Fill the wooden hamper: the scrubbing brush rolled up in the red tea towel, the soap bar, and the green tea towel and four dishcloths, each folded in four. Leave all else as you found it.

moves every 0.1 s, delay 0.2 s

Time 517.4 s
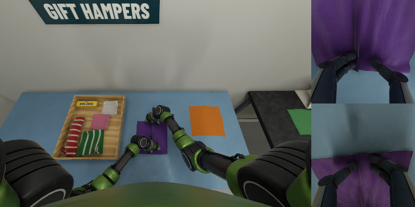C560 R495742342501600500600499497027t500479644i512523646m488523646e544650270 L494741293498600500600502497027t500522645i512478646m488478646e434652227 E500560

Rt500509497i500490498m500490498 Lt500489496i500510497m500510497
Rt500501502i500497500m500497500 L500500499t500499502i500503501m500503501
Rt500498503i500499501m500500501 Lt500504504i500499502m500499502
Rt500496503i500501501m500501501 Lt500505504i500498502m500498502
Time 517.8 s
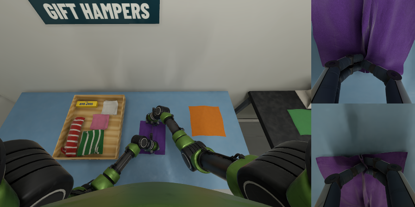C560 R495743342503600500600497496000t500496638i512509642m488508642e544650270 L494742293497600500600503497000t500503637i512492642m488492642e434652227 E500560

Rt500495504i500502502m500502502 Lt500506504i500498502m500498502
Rt500495503m500503502 Lt500506504i500497502m500497502
R500501499i500503502
Rt500496502 Lm500498501
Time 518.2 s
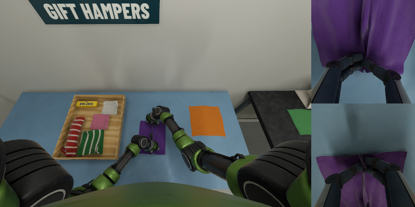C560 R495742342503600500600497496000t500493642i512509644m488509644e544650270 L494742293497600500600503497000t500506641i512491644m488491644e434652228 E500560

Lt500503502i500497501m500498501
Rt500496502i500503502m500503502 Lt500504502m500497501
R501502499500500499500t500494502i500505501m500505501 Lt500508502i500494501m500494501
Rt500492503i500506502m500506502 Lt500513502i500490501m500490501
R501503499500500498500t500492502 Lt500513502i500490501m500490501
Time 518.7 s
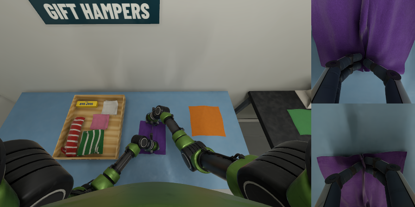C560 R495742342503600500600497496003t500491643i512511645m488510645e544650270 L494742293497600500600503497003t500509643i512489645m488489645e434652228 E500560

Rt500493502i500503501 Lt500513502i500491501m500491501
Rt500493502i500502501 L500502499500500499500t500512502i500493501m500492501
R500504498499500499500t500498501i500500501m500499500 Lt500513502i500493501m500492501
R500504498499500498500t500503499i500496499m500496499 Lt500512502i500496501
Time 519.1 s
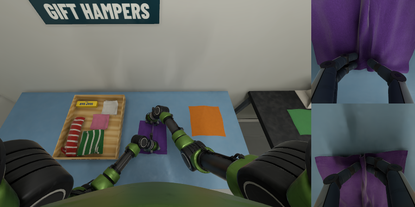C560 R495742343504600501600496496010t500487644i512514646m488514646e544650271 L494742294497600500600503497024t500519644i512478646m488479646e434652228 E500560

Rt500507498i500493498m500493498 Lt500511502i500495501m500493501
R501504498500500498500t500508497i500493497m500493497 Li500496500
R501503499500500498500i500495498m500495498 Lt500509501i500495500m500495500
R501503499500500497500t500504499i500497499m500496499 Lt500507501
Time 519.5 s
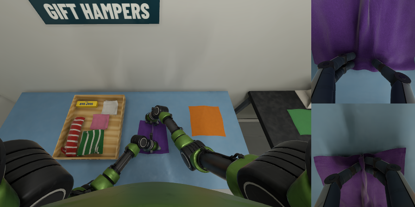C560 R495742342506600500600494496000t500492642i512510644m488509645e543650271 L494741294499600500600501497039t500529645i512474647m488472647e434652227 E500560

Lt500508501i500498500m500496500
Lt500506501
R501503499500500499500i500496499 Lt500507501i500498500m500496500
hold
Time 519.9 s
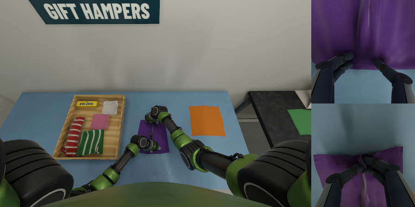C560 R495742342509600500600491496000t500494642i512508644m488508644e543649272 L494741294499600500600501497045t500532645i512470647m488469647e434652227 E500560

Lt500508501i500496500m500495500
Rm500496499
Lt500507501i500497500m500498500
Lm500501500
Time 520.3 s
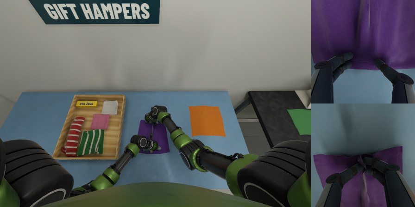C560 R495742342510600500599490496000t500494642i512508644m488508644e542649272 L494741294499600500600501497051t500535646i512468647m488466646e434652227 E500560

Ri500496499 L500501500t500506500
L500497500t500503500i500501500m500501500
L500492502t500502500
L500488503t500498500m500501500
Rt500504499 L500487503t500493499i500504499m500505499
L500488502t500497500i500498500m500499500
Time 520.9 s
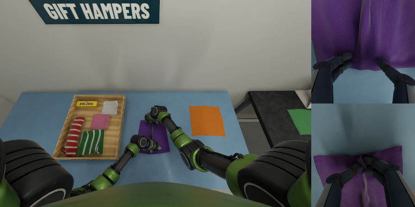C560 R495742342510600500599490496000t500494642i512508644m488508644e542649272 L494740294499600500600501497056t500540646i512467647m488466646e434652227 E500560

L500490501i500497500
Rm500496499
hold
hold
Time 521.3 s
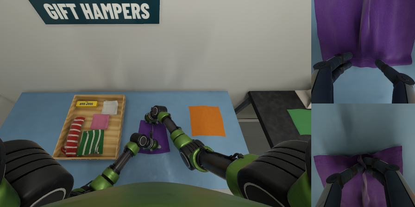C560 R495742342510600500599490496000t500494642i512508644m488508644e542649272 L494736295498600500600502497052t500536645i512467646m488466646e433651226 E500560

R501499498 L501500500
R502496498
R501492499
R501489499i500495499m500496499
R500488499
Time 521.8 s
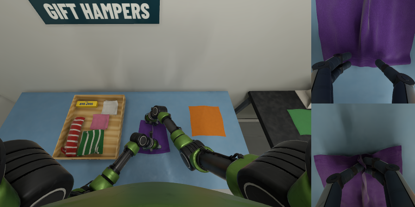C560 R495742342510600500599490497000t500494642i512508644m488507645e543650271 L494735295498600500600502497054t500537646i512465646m488465646e433651226 E500560

R500489498t500505498m500495498
R500490499i500495498
R500491500
R500493500
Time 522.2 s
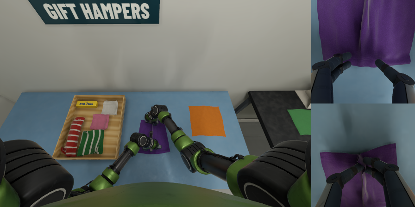C560 R495738342510600500599490496000t500494642i512508645m488507645e544650269 L494735295498600500600502497054t500537646i512465646m488465646e433651226 E500560

hold
hold
hold
L501501500t500499500
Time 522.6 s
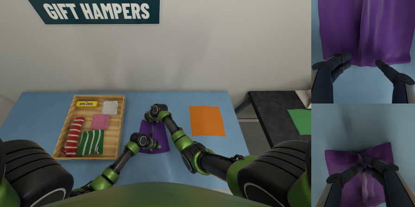C560 R495736342510600500599490496000t500494642i512508645m488507645e544650268 L494735295498600500600502497054t500537646i512465646m488465646e433651226 E500560

L501503500t500494499i500504500m500504500
L501505501t500497500i500503500m500503500
L501505501t500493498i500506499m500506499
L502505501500499500500t500498500i500502500m500503500
L501505500t500492499i500505499m500506499
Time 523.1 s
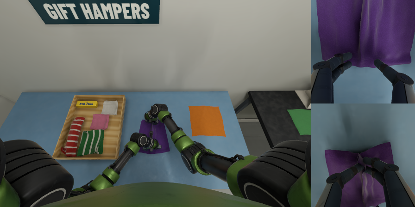C560 R495736342510600500599490496000t500494642i512508645m488507645e544650268 L494736295498600500600502497048t500533645i512468646m488467646e434652226 E500560

L501505499t500501501i500500501m500500501
L500505499
L500506499
L500507499m500499500
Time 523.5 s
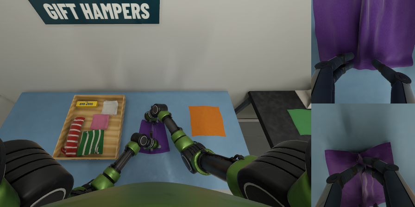C560 R495736342510600500599490496000t500494642i512508645m488507645e544650268 L494738295498600500600502497039t500528645i512472646m488472646e434652227 E500560

L500507499
L500506499
L500504499
hold
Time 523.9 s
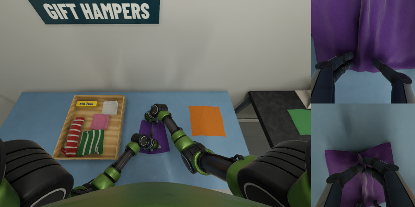C560 R495736342510600500599490496000t500494642i512508645m488507645e544650268 L494741295498600500600502498044t500531645i512470647m488470647e435652228 E500560

hold
Li500501500m500501500
Lt500496499i500504499m500504499
Lt500491498i500508498m500507498
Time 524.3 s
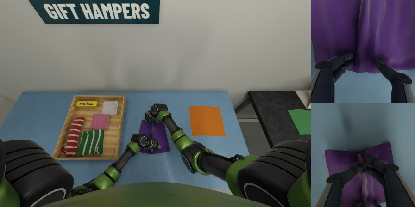C560 R495736342510600500599490496000t500494642i512508645m488507645e544650268 L494741295498600500600502497043t500531645i512470647m488470647e435652228 E500560

Lt500489497i500509498m500508498
Lt500493499m500506499
Li500503500m500503500
Lt500501501m500501501
Lt500502501i500499501m500499501
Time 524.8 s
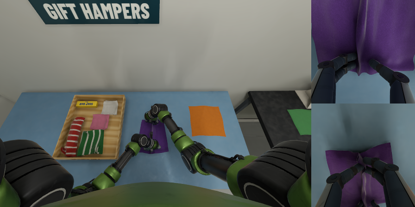C560 R495736342510600500599490496000t500494642i512508645m488507645e544650268 L494742295498600500600502497026t500521643i512478645m488478645e435652228 E500560

Lt500504501i500497501m500497501
R501500499 Lt500506502i500495501m500495501
Lt500507502i500494501m500494501
Lt500507502i500494501m500495501
Lm500496501
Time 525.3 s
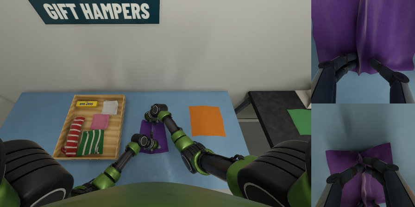C560 R495736342510600500599490496000t500494642i512508645m488507645e544650268 L494742295498600500600502497030t500524644i512476646m488476646e435652228 E500560

Li500498501m500499501
Lt500502501
Lt500496499i500504499m500503499
Lt500491498i500507499m500507499
Lt500487497i500510498m500510498
Lt500486495i500512497m500512497
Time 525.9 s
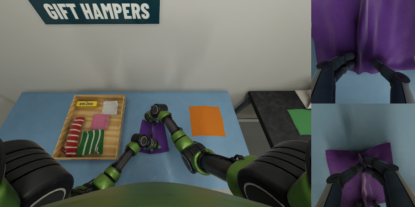C560 R495736342510600500599490496000t500494642i512508645m488507645e544650268 L494741295498600500600502498036t500526645i512473647m488473646e435652228 E500560

R500499499 Lt500492498i500508499m500508499
Lt500498500i500503500m500503500
Lt500502502i500499501m500499501
Lt500503502i500498501m500498501
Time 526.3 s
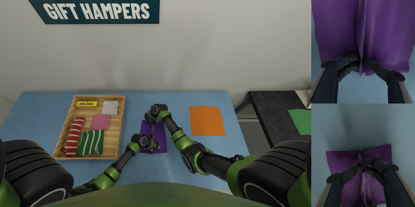C560 R495736342510600500599490496000t500494642i512508645m488507645e544650268 L494742295498600500600502497010t500512641i512485644m488485644e435652228 E500560

Lt500506503i500496502m500496502
Lt500510503i500493502m500493502
Lt500510503i500493502m500492502
Lt500510502i500493501m500493501
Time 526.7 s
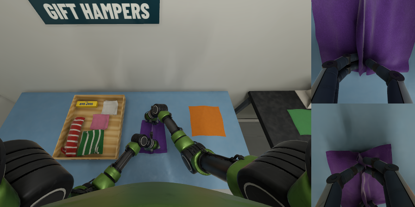C560 R495736342510600500599490496000t500494642i512508645m488507645e544650268 L494742295498600500600502498014t500515644i512483645m488484645e435652228 E500560

L500502499t500508502m500495501
Lt500508501i500496500m500496500
hold
Lt500499500i500502500m500502500
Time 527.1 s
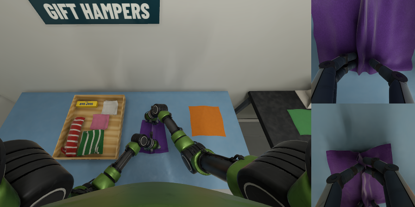C560 R495736342510600500599490496000t500494642i512508645m488507645e544650268 L494741296499600500600501498029t500522645i512476647m488477647e435652228 E500560

L500502498500500501500t500491498i500508498m500508498
Lt500482494i500515496m500515496
L500502499t500478491i500518494m500518494
Lt500487495i500511497m500511497
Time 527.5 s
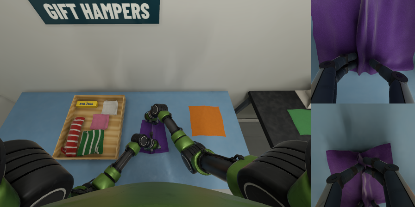C560 R495736342510600500599490496000t500494642i512508645m488507645e544650268 L494742295498600500600502498022t500519644i512480646m488480645e435652228 E500560

Lt500498501i500503500m500503500
Lt500504504i500498502m500498502
Lt500505504i500497502m500498502
Li500497502m500497502
Lt500503502
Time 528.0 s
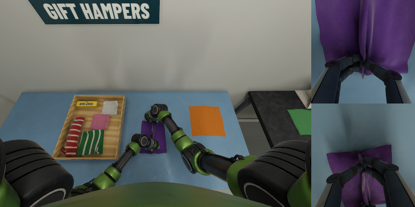C560 R495736342510600500599490496000t500494642i512508645m488507645e544650268 L494742295498600500600502498000t500507641i512491643m488490643e435652229 E500560

Lt500503502
Li500498501m500498501
Lt500505501i500497501m500497501
L500501499500500501500t500507502i500496501m500496501
Lt500508502i500495501m500495501
L500502499500500502500t500504502i500498501m500498501
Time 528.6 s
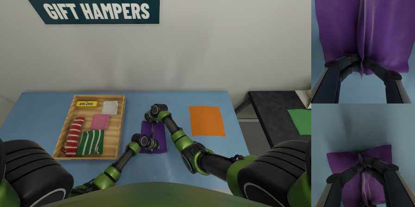C560 R495736342510600500599490496000t500494642i512508645m488507645e544650268 L494742295498600500600502498006t500511643i512487645m488487645e435652229 E500560

L501502498500500502500
L501503498500500503500t500497499i500504499m500504499
L500503498500500503500t500493498i500507498m500507498
L500504499500500504500t500492497i500508497m500508497
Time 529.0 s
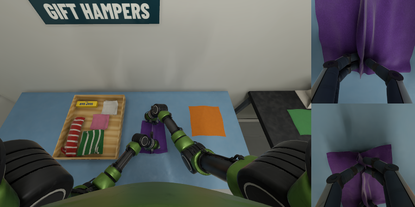C560 R495736342510600500599490496000t500494642i512508645m488507645e544650268 L494742296496600500600504498012t500513644i512484646m488484646e435652229 E500560

L500503499500500504500i500506498m500506498
Lt500496499i500504499m500504499
L500502499500500502500
Li500504499m500504499
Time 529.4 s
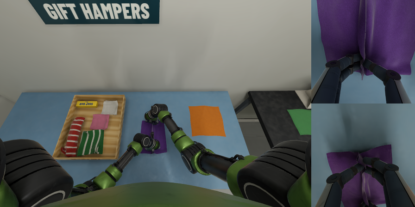C560 R495736342510600500599490496000t500494642i512508645m488507645e544650268 L494742295492600500600508498000t500506641i512491644m488491644e435652230 E500560

hold
Lt500497499
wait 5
L500497499
R500499499 L500493498
R500498499 L500488499t500497499i500504499m500504499
